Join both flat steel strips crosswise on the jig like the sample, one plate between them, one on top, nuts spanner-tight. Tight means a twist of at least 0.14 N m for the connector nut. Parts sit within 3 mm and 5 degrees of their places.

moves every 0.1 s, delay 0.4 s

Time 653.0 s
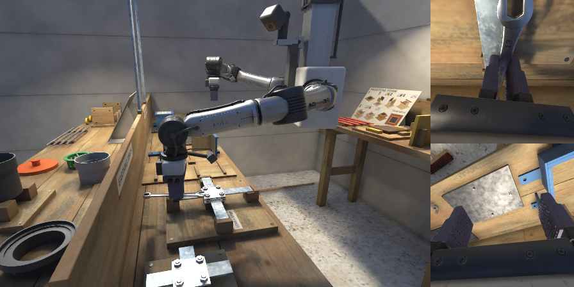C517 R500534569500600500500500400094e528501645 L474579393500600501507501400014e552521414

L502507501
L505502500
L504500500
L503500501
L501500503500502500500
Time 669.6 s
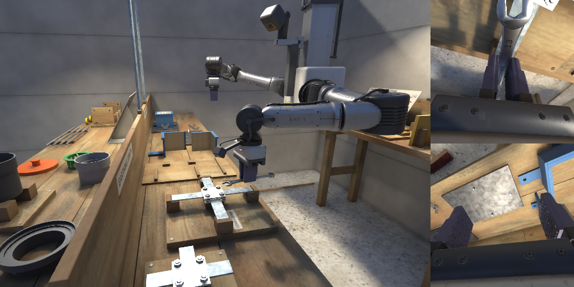C517 R499534569500600500500500400094e528501645 L526575404500600500447500585014e608523395

L501502480500453500500
L501503480500453500500
L501502480500453500500
L501502479500453500500
L501502479500453500500
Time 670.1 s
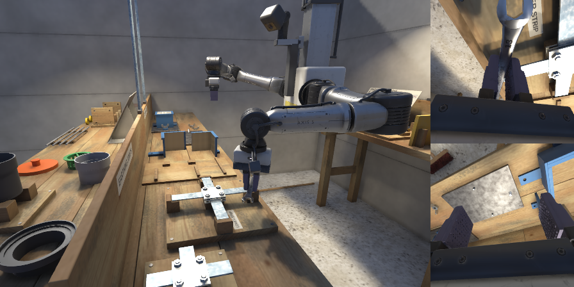C517 R500534569500600500500500400094e528501645 L527576393500600500401500511014e609523395

L501502480500453499500
L501503480500453499500
L501502480499453500500
L501502480499453500500
L501502480500453500500
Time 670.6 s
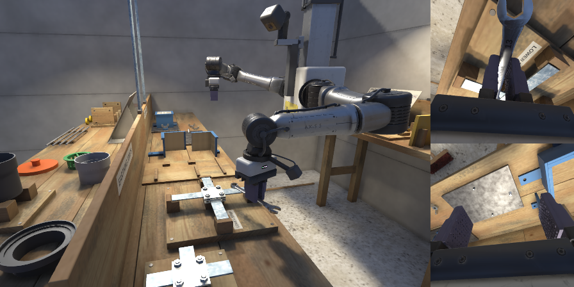C517 R500534569500600500500500400094e528501645 L528577381500600500430500429014e608523395

L501502480500453500500
L501502480500454500500
L501503480500453500500
L501502480499453500500
L501502480499453500500
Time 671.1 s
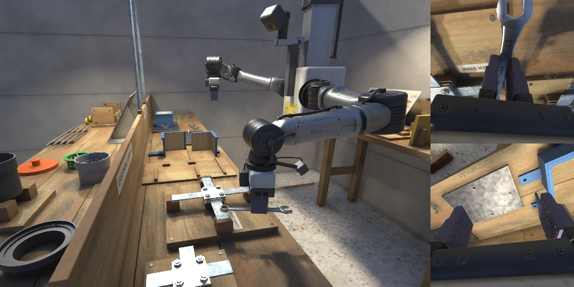C517 R500534569500600500500500400094e528501645 L528579370500600500513500401014e605523395

L501502480500453500500
L501502480500453500500
L501502479500453500500
L501502479499453500500e488500501
Re501499500 L501503480499453500500e486498502
